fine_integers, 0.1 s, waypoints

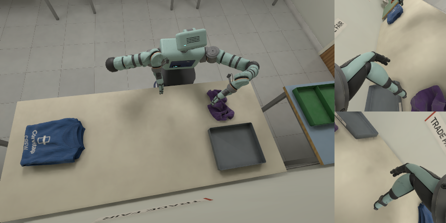R 392 -200 252, 0 0 -100, 100 8 0, 81, tips 12 -11 103, 18 89 104, 4 89 105. L 525 168 241, 0 0 -100, -46 89 0, 81, tips 12 11 103, 18 -89 104, 3 -89 105. Base. Camera 979 -291 1202, -39 11 -92, 13 99 6
39164,-20015,25234,21276,23075,-17,8060,1236,-1089,10307,1769,8882,10433,353,8921,10541,52455,16825,24066,-7500,30502,-47,8060,1229,1056,10320,1786,-8945,10411,303,-8895,10527,0,0,0

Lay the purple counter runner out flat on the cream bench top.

39130,-20064,25214,21280,23081,48,8060,1242,-1095,10337,1786,8816,10425,355,8955,10536,52376,16761,24149,-7495,30493,-14,8007,1245,991,10305,1776,-8856,10410,307,-8918,10523,-116,2034,2
